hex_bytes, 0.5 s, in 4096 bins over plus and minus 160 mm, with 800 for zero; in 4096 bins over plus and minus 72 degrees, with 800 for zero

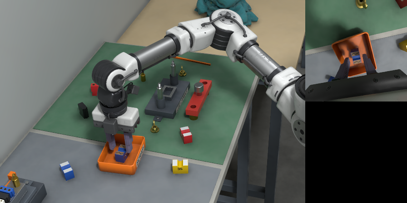R -156 886 1009, 1 100 0, 94 -1 -34, 38. Base. Camera 932, -5 59 80, 100 8 0

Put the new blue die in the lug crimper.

69162E5458017FF61D9EA800800800
